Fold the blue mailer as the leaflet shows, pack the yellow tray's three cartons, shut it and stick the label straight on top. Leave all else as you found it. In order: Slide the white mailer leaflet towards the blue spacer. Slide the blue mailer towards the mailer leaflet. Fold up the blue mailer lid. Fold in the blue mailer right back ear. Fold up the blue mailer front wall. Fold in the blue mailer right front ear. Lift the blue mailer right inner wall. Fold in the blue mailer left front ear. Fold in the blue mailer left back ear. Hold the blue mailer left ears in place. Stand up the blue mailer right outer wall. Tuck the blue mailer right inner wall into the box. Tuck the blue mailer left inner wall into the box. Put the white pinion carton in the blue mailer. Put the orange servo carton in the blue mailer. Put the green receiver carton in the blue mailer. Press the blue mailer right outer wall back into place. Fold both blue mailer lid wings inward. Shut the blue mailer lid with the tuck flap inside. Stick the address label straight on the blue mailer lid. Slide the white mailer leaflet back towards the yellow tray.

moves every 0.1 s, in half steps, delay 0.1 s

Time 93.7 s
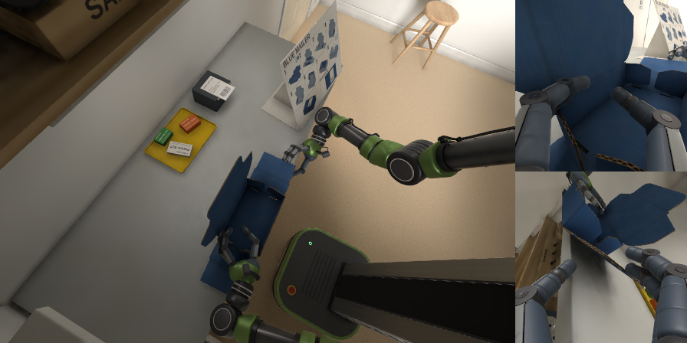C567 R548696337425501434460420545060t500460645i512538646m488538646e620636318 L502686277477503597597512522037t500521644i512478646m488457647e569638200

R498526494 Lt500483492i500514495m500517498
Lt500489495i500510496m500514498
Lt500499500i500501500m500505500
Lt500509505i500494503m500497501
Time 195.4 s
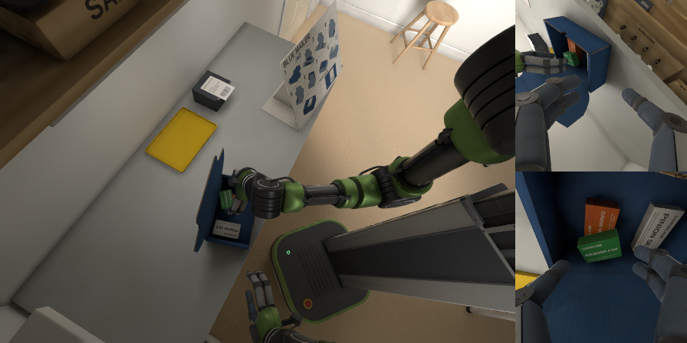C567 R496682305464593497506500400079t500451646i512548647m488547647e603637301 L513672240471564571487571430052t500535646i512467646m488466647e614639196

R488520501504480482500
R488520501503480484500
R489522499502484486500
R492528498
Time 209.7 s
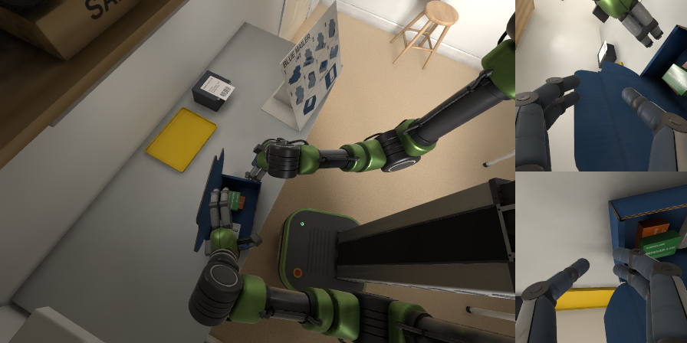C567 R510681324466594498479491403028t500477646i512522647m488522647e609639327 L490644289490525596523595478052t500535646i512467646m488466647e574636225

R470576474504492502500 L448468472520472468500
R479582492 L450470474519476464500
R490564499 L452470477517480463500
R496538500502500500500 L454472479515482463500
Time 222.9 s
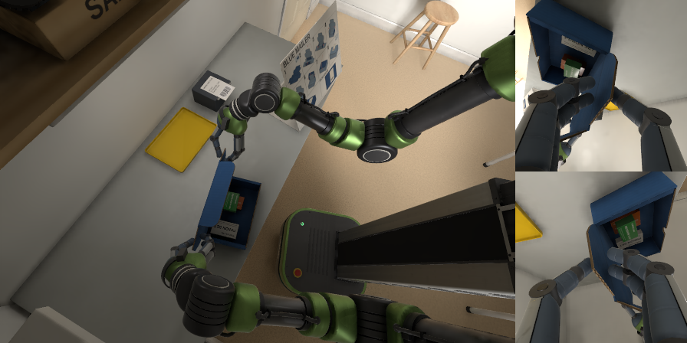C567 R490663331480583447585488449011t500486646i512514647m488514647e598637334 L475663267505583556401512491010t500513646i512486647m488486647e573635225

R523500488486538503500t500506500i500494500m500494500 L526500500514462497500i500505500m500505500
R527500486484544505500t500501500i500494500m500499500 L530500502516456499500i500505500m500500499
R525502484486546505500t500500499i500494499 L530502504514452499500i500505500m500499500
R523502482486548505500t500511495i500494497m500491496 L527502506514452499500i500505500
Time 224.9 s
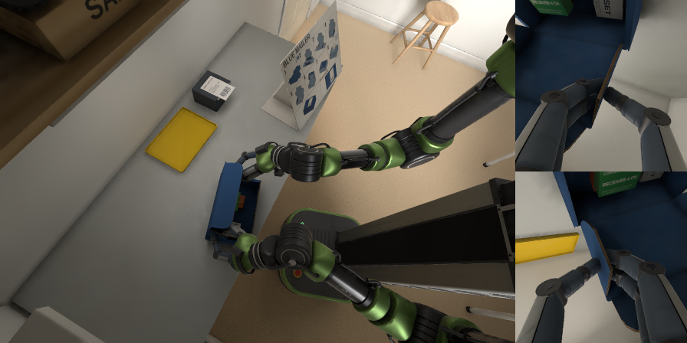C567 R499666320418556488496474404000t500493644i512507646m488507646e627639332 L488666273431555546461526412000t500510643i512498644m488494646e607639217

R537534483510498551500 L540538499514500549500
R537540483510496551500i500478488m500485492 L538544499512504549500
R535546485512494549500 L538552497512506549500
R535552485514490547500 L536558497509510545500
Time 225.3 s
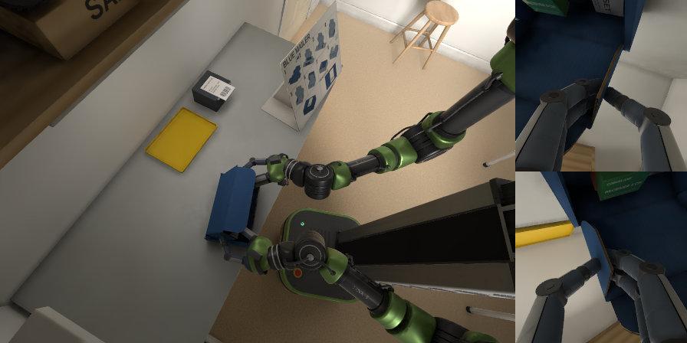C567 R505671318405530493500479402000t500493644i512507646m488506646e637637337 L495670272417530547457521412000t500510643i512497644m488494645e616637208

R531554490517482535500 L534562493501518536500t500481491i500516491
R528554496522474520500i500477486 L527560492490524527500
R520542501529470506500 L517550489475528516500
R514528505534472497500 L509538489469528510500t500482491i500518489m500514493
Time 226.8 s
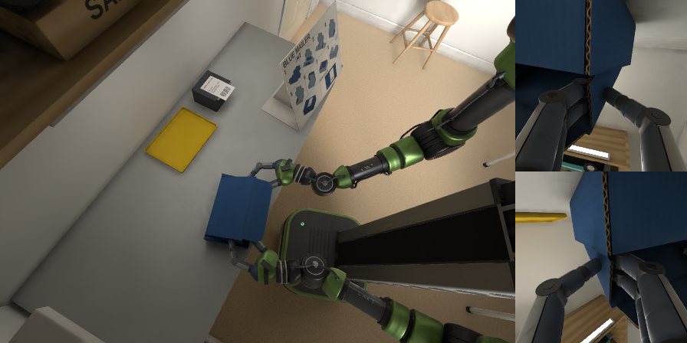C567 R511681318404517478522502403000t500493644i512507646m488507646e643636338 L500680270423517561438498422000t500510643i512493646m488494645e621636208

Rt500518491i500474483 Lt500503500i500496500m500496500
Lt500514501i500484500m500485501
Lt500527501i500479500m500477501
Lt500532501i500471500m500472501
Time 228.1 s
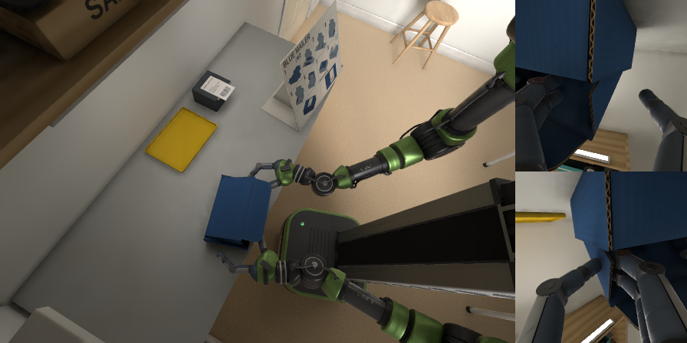C567 R511681318404517478522502403000t500493644i512508646m488507646e643636338 L500681269423518561437498422095t500557646i512445647m488445647e621636208

Rt500517492i500472481 L545500463
L564498449
L574496440
L571496433
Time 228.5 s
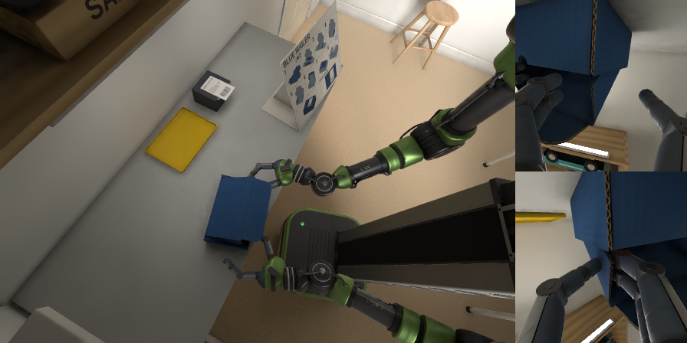C567 R511681318404517478522501403000t500493644i512508646m488507646e643636338 L506681264423518561437499422095t500557646i512445647m488445647e626634206

L563494425
L540490417500498502500
Ri500471480m500487494 L516486415500496500500
L492484442500490498500
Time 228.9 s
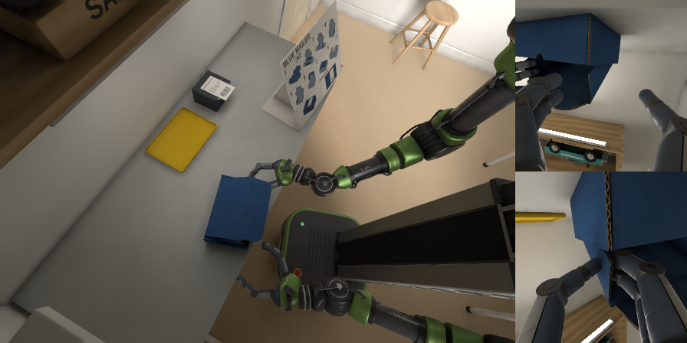C567 R511681318404517478522502403000t500493644i512507646m488507646e643636338 L515680251423518561438498422095t500557646i512445647m488445647e641629208

L476486476500486494500
L466488507497484492500
L463490521497482490500
L464492527497482490500
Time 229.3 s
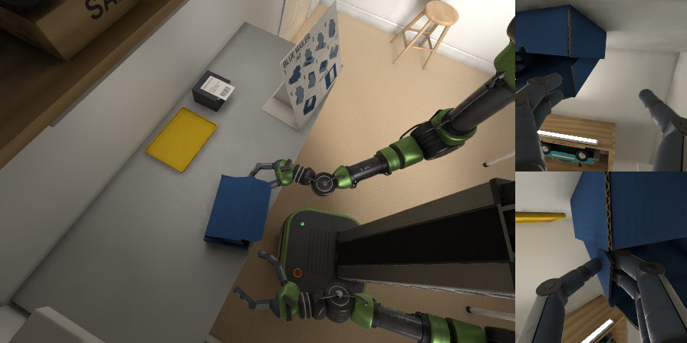C567 R511681318404517478522502403000t500493644i512507646m488507646e642636338 L512678248419520556443499418095t500557646i512445647m488445647e641629209

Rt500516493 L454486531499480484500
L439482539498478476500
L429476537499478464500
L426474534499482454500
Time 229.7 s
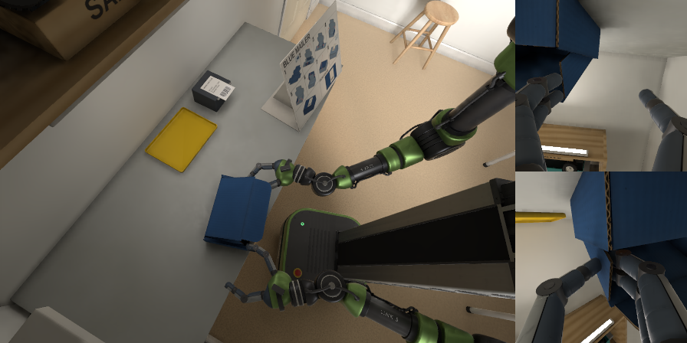C567 R511681318404517478522502403000t500493644i512507646m488507646e643636338 L502675253415529545454504411095t500557646i512445647m488445647e630633205

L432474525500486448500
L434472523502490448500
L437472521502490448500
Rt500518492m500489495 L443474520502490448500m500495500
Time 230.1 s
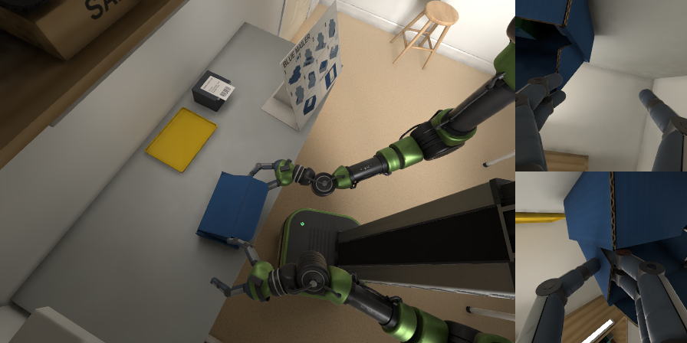C567 R511681318404518479522501402000t500491645i512507646m488506646e642636338 L492672256423551539463515408093t500557646i512446647m488447647e618637212

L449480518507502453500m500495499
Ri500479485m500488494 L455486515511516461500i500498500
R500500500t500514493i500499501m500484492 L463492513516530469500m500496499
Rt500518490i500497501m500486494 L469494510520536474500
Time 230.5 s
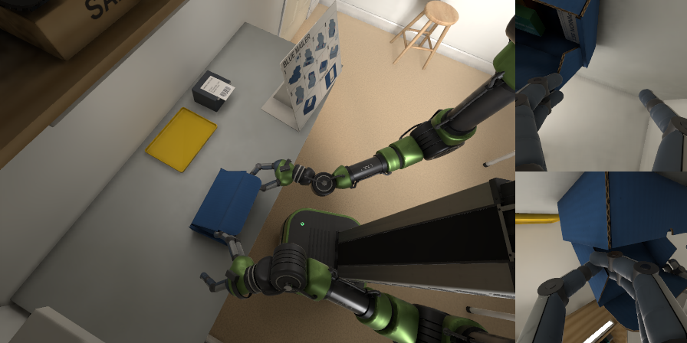C567 R511681318404518478522502403000t500494644i512496640m488509647e643636338 L485670259439565545463528411095t500557646i512445647m488445646e606639219

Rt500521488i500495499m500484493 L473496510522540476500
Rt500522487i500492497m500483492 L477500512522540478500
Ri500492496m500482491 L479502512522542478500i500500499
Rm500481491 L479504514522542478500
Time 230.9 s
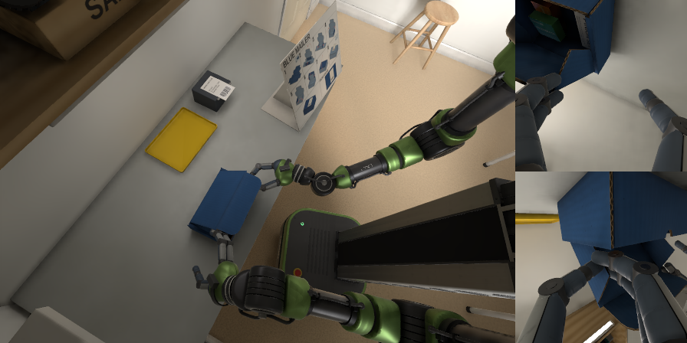C567 R511681318404518478522502403000t500495644i512497642m488509648e643636338 L481670261456565562452541423095t500557646i512444647m488445646e599639221

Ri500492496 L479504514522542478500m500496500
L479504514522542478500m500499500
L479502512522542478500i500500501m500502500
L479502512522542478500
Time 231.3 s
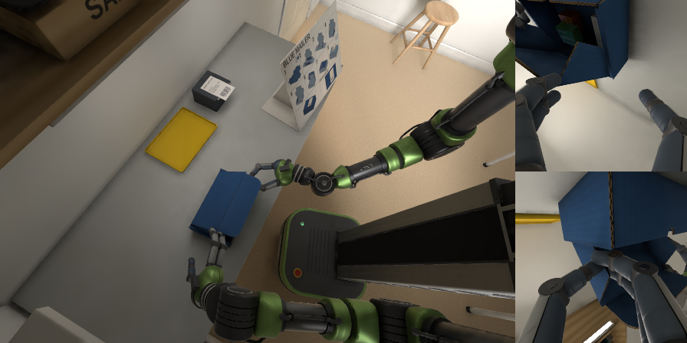C567 R511681318404518478523502403000t500496644i512497642m488509648e643636338 L479671264479561577442556441097t500557646i512445646m488442646e587638222

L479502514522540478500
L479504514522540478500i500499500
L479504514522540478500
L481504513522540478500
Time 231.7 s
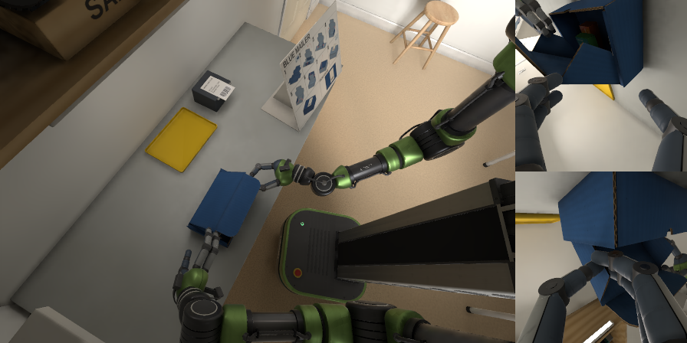C567 R511681318404518478523502403000t500496644i512497642m488510648e643636338 L475672266507550586438570464095t500557646i512445647m488444646e569634222

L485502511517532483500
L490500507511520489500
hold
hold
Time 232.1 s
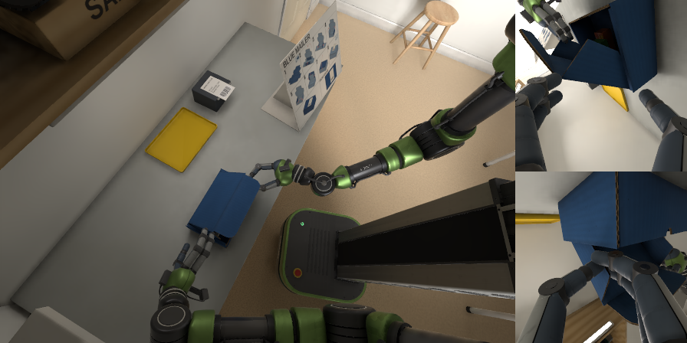C567 R511681318404518478523502403000t500496644i512497642m488510648e643636338 L473672267523543588440577478096t500557646i512445647m488444646e559630221

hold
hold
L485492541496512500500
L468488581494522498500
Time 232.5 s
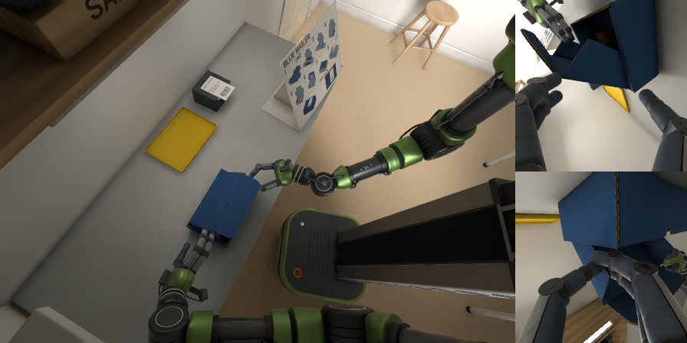C567 R511681318404518478523502403000t500496644i512497642m488510648e643636338 L473672268524542587440577479096t500557646i512444647m488444646e557629222

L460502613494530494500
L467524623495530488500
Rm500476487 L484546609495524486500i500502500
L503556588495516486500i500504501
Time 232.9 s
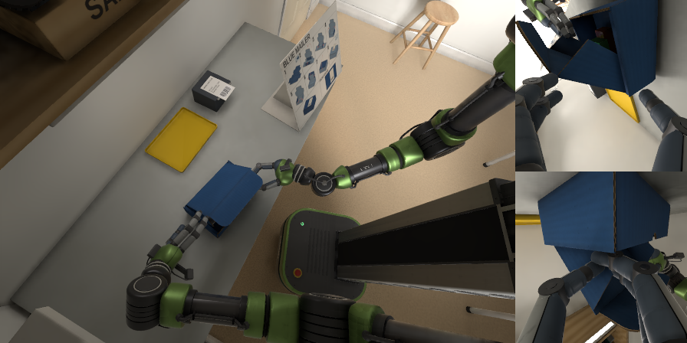C567 R511682318404519479522502402000t500500641i512498642m488504646e643636338 L467674284540542582441580488098t500557646i512439646m488444646e539616229

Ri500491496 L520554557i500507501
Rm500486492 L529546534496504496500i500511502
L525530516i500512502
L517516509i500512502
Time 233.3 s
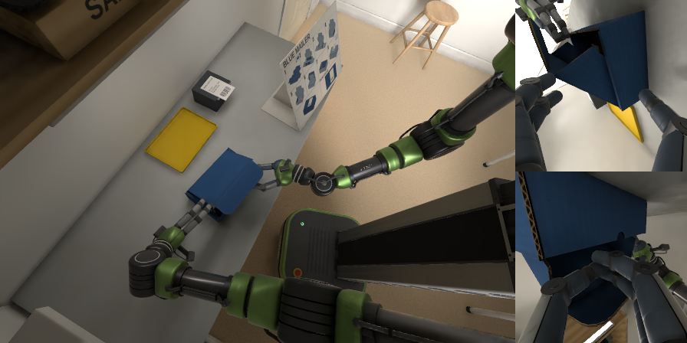C567 R511682318404518478523502403000t500501641i512498642m488502645e643636338 L470681291545541579444582489098t500557646i512439645m488444646e534611234

Li500512502
L504504502i500512502
Rt500511494i500494498m500490495 Li500512502
Rt500505497i500499500m500495497 Li500513502
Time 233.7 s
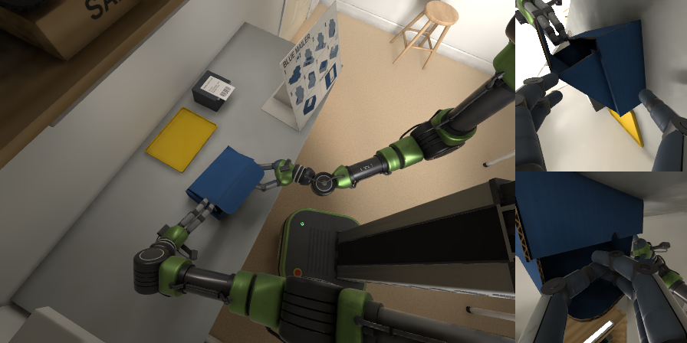C567 R511682318404518478523502403000t500500641i512498642m488502645e643636338 L471682292546541579444582489097t500557646i512441646m488444646e534611234

Rt500499500i500504502m500500499
Rt500495502i500507503m500503501 Li500513501
Ri500507504 Li500513501
Rt500496502i500507504m500502501 Li500514501
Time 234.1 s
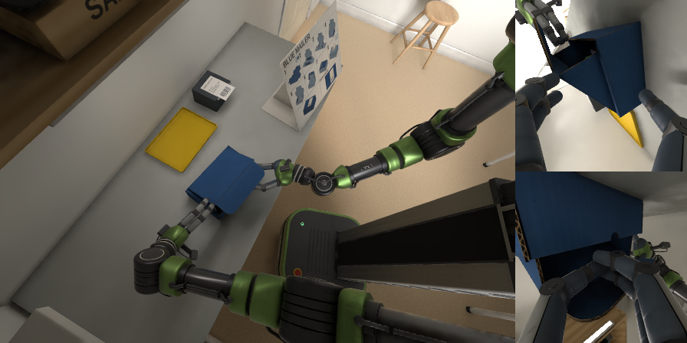C567 R511682318404518478523502403000t500497643i512500643m488505646e643636338 L472682292546541579444582489096t500557646i512443647m488444646e534611234

R500498498t500494502i500510504m500504501
R498498496t500487502i500516504m500508501
R498496494t500483502i500520504m500512501 L502500500i500513501
R498496494 Li500513501
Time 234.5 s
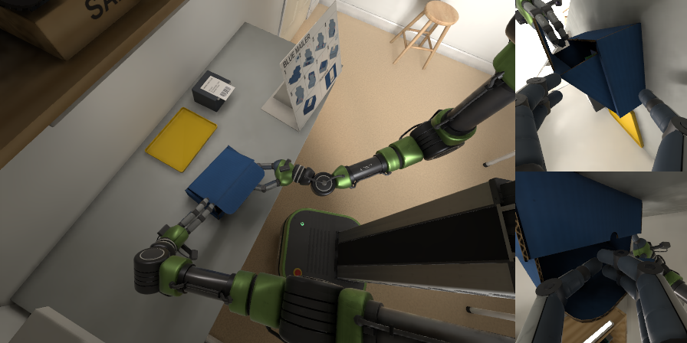C567 R511681317404518478523502403003t500489645i512508646m488510647e643636338 L472682292546541579444582489096t500557646i512444647m488444646e534611234

R498496494t500493500m500508500
R498496494t500498500i500502500m500505500
R496496494 L502502500500500504500
Rt500501500m500502499 L502502500500500506500
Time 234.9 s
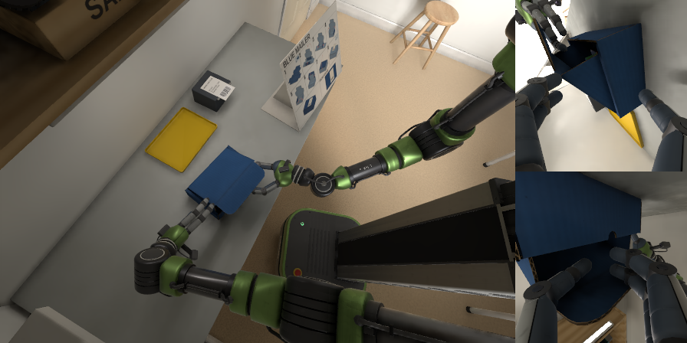C567 R510681317404518478523502403022t500480645i512519647m488519647e642636338 L472682292545541579444582489095t500557646i512445647m488444646e535612234

L504504500503502508500
Ri500499499 L504504500503502508500
R500498498t500501500m500499500 L506504500503502510500
Rt500501500i500498499 L506504500503504510500i500511500
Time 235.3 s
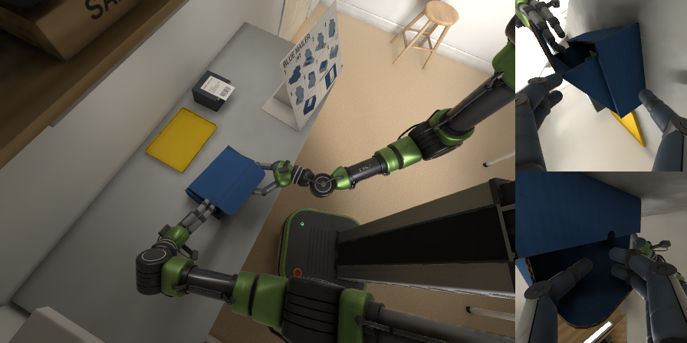C567 R510681316404518478523502403021t500481645i512518646m488520646e641636338 L472682292545542579441581491095t500557646i512446647m488444646e536613234

Ri500499500 L506504500
Rm500498500 L504504500502502504500i500509500
Rm500497500
hold
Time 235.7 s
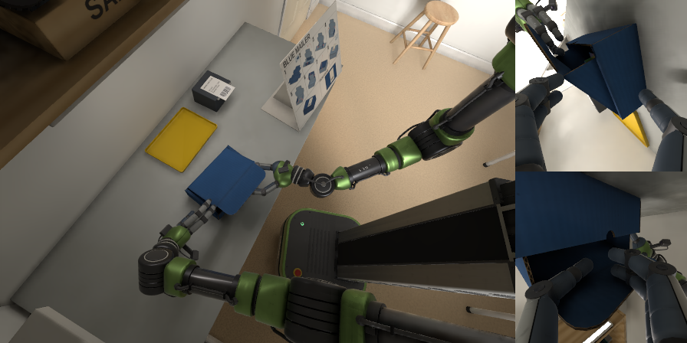C567 R509681316404518478523502403019t500481645i512517646m488519646e641636338 L472683292545542579440579493094t500557646i512447647m488444646e537614234

Li500507501
hold
R502500500t500496500i500504500m500503500 Li500506501
R513504491t500488500i500513500m500513500
R531510480t500480500i500521500m500523500 Li500505501
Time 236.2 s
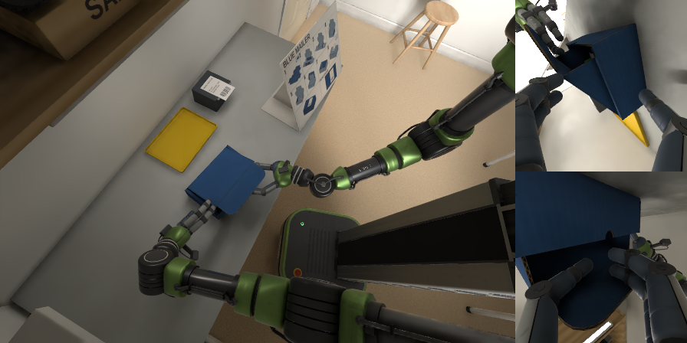C567 R509681316404518478523502403020t500481645i512518646m488518646e641636338 L472683292545542579440579493094t500557646i512447647m488444646e537614234

R552518468t500475500i500526500m500533499
R570522465t500473500i500528500m500540497
R584524464t500480500m500532496 Li500504500
R588518465m500510500
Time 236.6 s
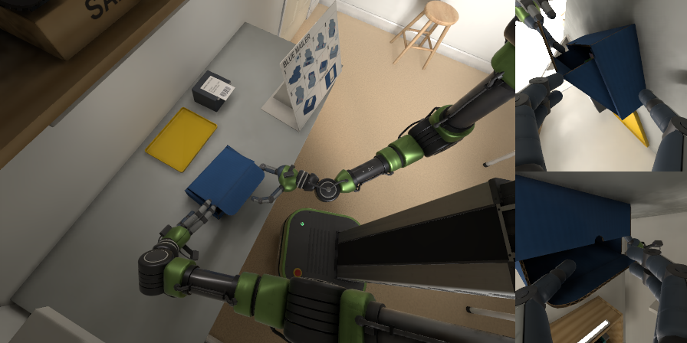C567 R515683312404518478523502403074t500455646i512543647m488549646e643635342 L472683292545542579439579493094t500557646i512447647m488444646e537614234

R580482476m500496502 Li500503500
R566440491m500491502 Li500502500
R537400513496494494500
R510380533491488489500 Li500502500
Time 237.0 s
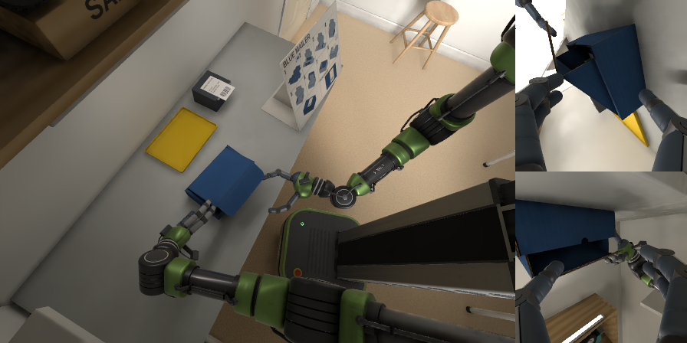C567 R528682308404518478523502403096t500444646i512555647m488558646e645633351 L472683292545542579439579493095t500557646i512447647m488444646e537614234

R485374547485484481500 Li500502500
R470378554482480479500t500499500
R462388553482480479500 Li500499500
R460400551483480483500 Li500498500
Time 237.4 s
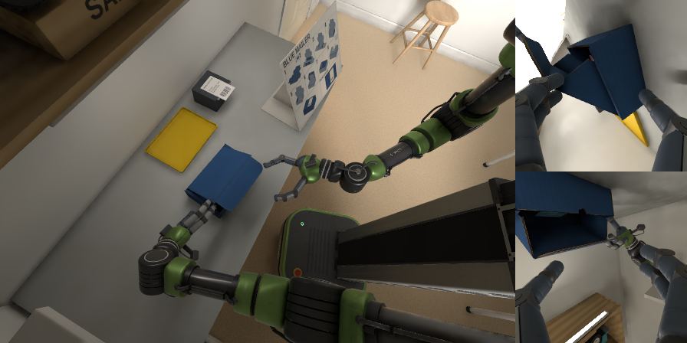C567 R527663315409527469530491405095t500443646i512555647m488556646e662627344 L472683292545542579439579493094t500557646i512447647m488444646e537614234

R457412547485482485500 Li500497500
R454424550485484485500 Lm500501501
R444440554483484481500 L502498500
R430454561480484477500
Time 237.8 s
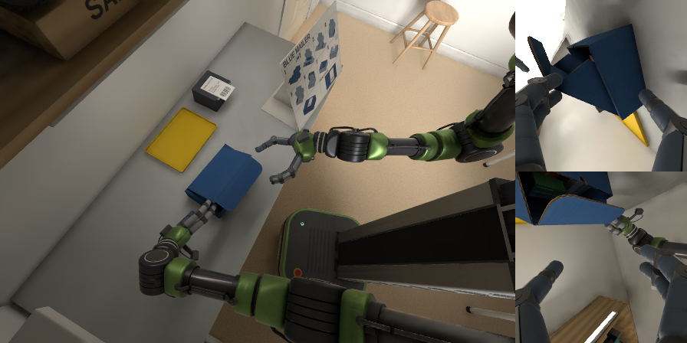C567 R521652322414532460536481409095t500443646i512555647m488556646e661629331 L472683292545542579439579493096t500557646i512445647m488443646e537614234

R415478568476482472500 Lm500502500
R401502572474482468500
R399532570471480466500
R403556565471480464500 Lm500502500
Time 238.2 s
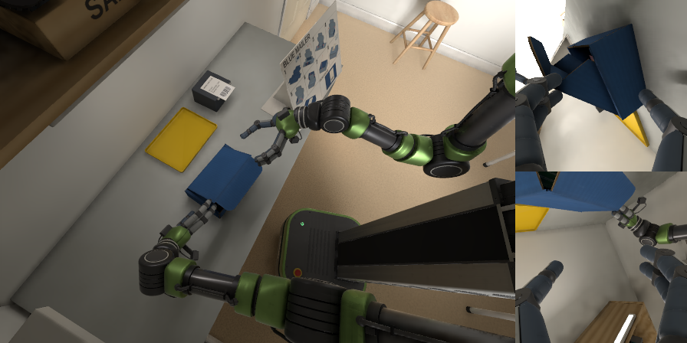C567 R508647332422538449539465415095t500443646i512555647m488556646e641636324 L472683292545542579439579493096t500557646i512445647m488444647e537614234

R414580555471478464500
R423600544471478462500
R430614535471478462500
R436618531473480464500
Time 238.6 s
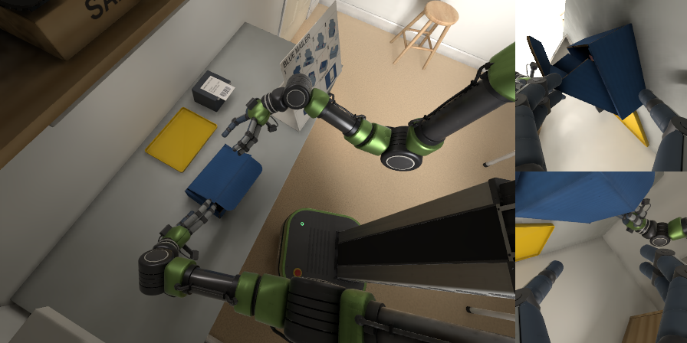C567 R493661341439542433539442428095t500443646i512555647m488556646e610639334 L472683292545542579439579493095t500557646i512445647m488444647e537614233

R454592524480484473500
Lm500502500
R492522505495496492500
hold
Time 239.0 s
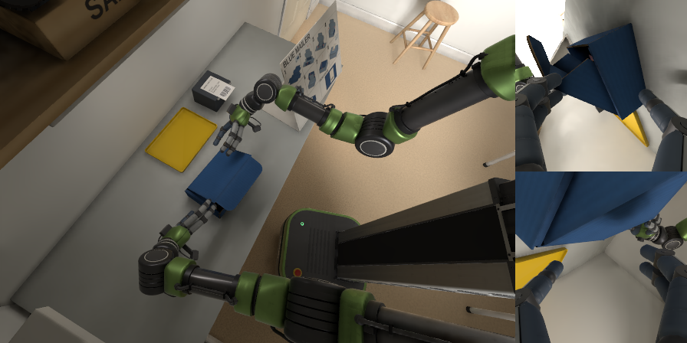C567 R486675345451542424536430439095t500443646i512555647m488556646e598636340 L472683292545542579439579493095t500557646i512445647m488444646e538614233

hold
hold
hold
hold
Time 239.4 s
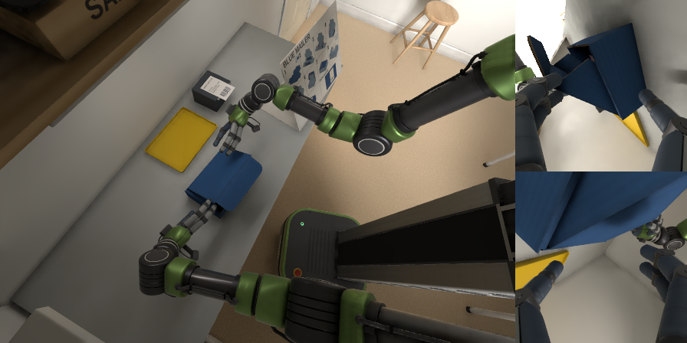C567 R486675345451542423535429439095t500443646i512555647m488556646e598636340 L472683292545542579439579493095t500557646i512445647m488445646e537614233

R493514488498498494500 Lm500502501
R486526477495498490500 Lm500502501
R484536471493496488500
R490538475493498490500
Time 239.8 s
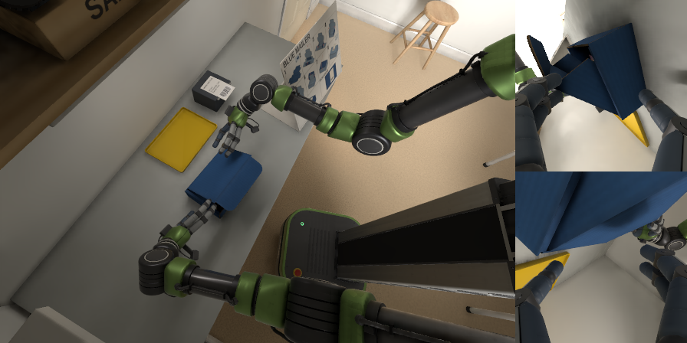C567 R484677343453542423534427440095t500443646i512555647m488556646e595636340 L472683292545542579439579493095t500557646i512445647m488445647e537614233

R499538480495498492500 Lm500501500
R509534487
R509524491
hold
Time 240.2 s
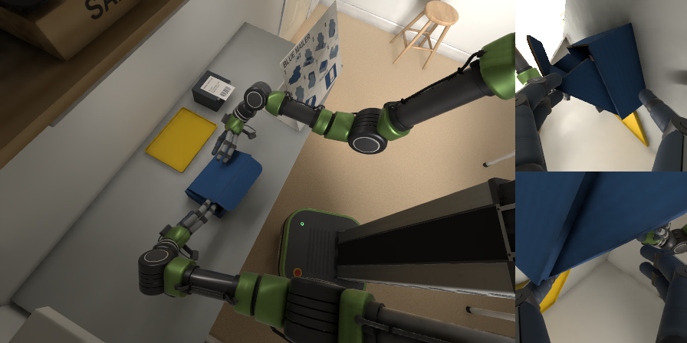C567 R484683340456542421531425442095t500443646i512555647m488556646e594635340 L472683292545542579439579493095t500557646i512445647m488445647e537614233

hold
hold
hold
L496492470t500496500i500504500m500504500
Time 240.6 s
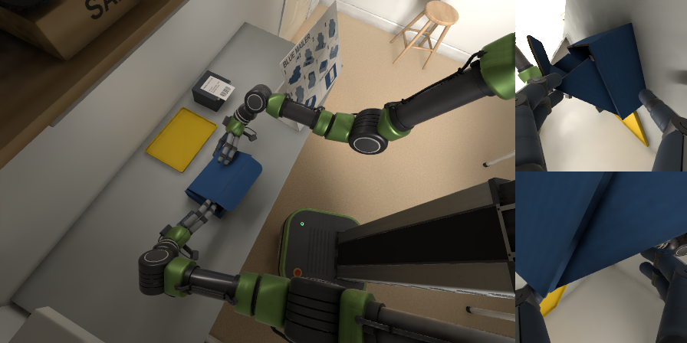C567 R484684340456542421531425442095t500443646i512555647m488556646e594635340 L472683292545542579439579493095t500557646i512445647m488445647e537614233

L492486444500500502500t500488500i500512500m500512500
L504472440498496506500t500488500
L521458454497490512500t500488500i500512500m500511500
L545446479495486518500t500488500i500512500m500512500
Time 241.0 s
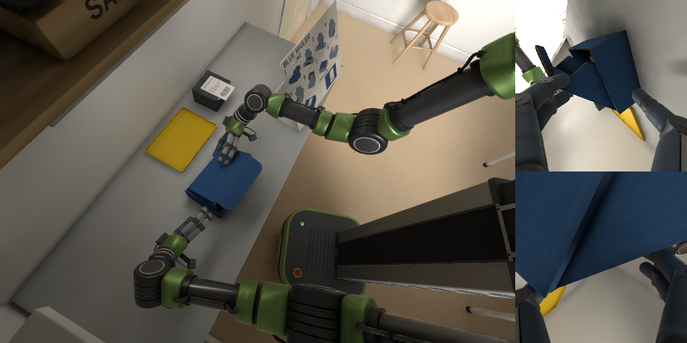C567 R484684340456542421531424442095t500443646i512555647m488556646e594635340 L471681285544543579438578492075t500546646i512455647m488455647e539616231

R502496500 L566430499494482525500t500488500i500512500m500512500
R502498500500502500500 L581420516494480529500t500488500i500512500m500512500
R500498500i500501500 L590414527494476531500t500496500i500503500m500503500
R500498500 L593410535495474534500t500493499i500506499m500506499
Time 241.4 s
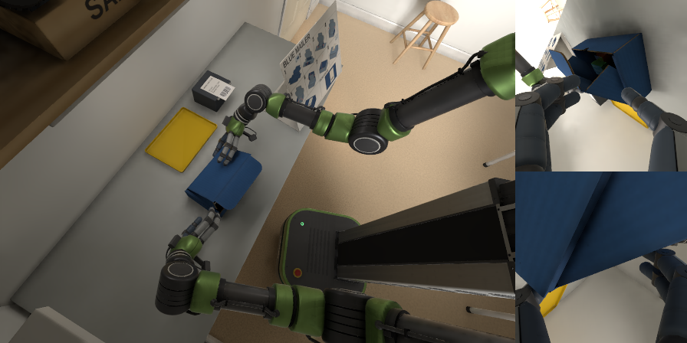C567 R484684340455542421531424442095t500443646i512555647m488556646e594635340 L482670286527552581428567481047t500532646i512468647m488468647e564632228

R500498500500500498500 L585414544501472536500t500496500i500504500m500504500
L580422550507472538500t500495500i500505500m500505500
R500498500 L574436557513472537500t500495499i500504499m500504499
L573452563515472537500t500485495i500512497m500512497
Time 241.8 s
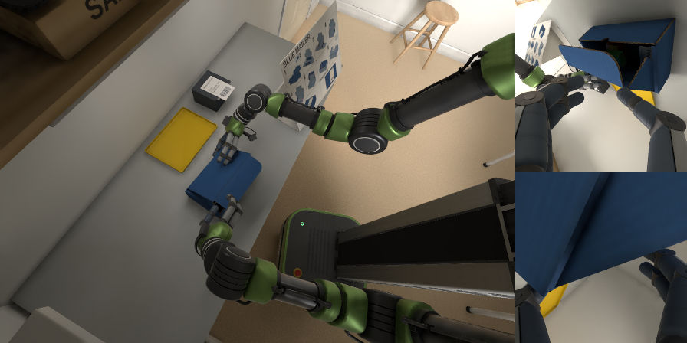C567 R484684340456542421530424442096t500443646i512556647m488556646e593635341 L494658293504555584421553470038t500527645i512473646m488473647e585638226

R500498500500502500500 L581476564509474533500t500496499i500503499m500503499
L593500565500474530500t500504501i500499501m500499501
L603522567494472527500t500508503
R500496500500500498500 L602534571490472525500
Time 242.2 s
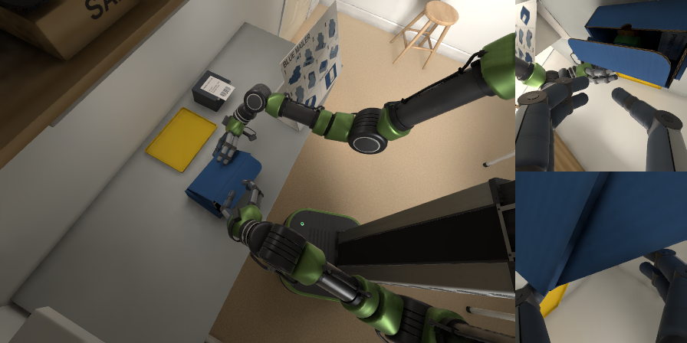C567 R484684340455542421529424442096t500443646i512556647m488556646e593635341 L506656303483553583418539458033t500525645i512475646m488475646e602639220

L569534585493480519500
R500496500498500498500 L529526594497488512500
L502516578
hold
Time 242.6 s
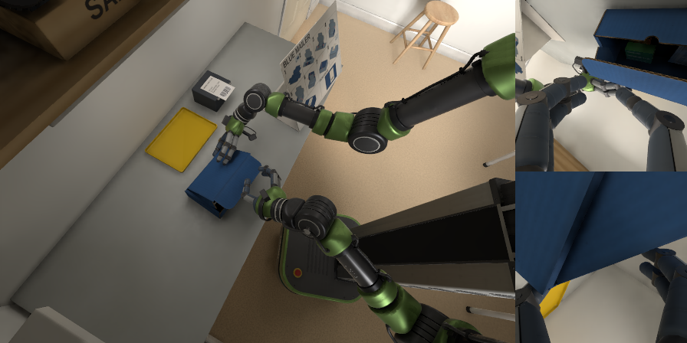C567 R484684340456542421529423443096t500443646i512556647m488556646e593635341 L514661315471553580419531450035t500527646i512475646m488474647e604639217

L497502520
hold
hold
hold
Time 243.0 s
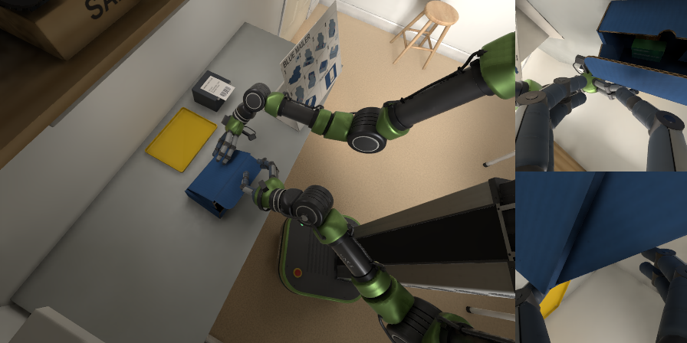C567 R484684340456542421529423443096t500443646i512556647m488556646e593635341 L513662319471553579419531450035t500527646i512475646m488474647e601639220

hold
hold
hold
L500498498
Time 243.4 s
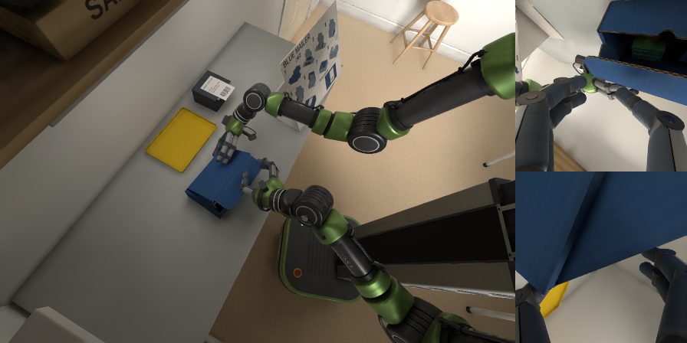C567 R484684340456542421529423443096t500443646i512556647m488556646e592635341 L513662319471553579419531450035t500527646i512475646m488474647e601639220

hold
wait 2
R504500498 L508516493502500504500
R504500498500502500500 L511534491505502508500
R506498496 L511548489507502512500
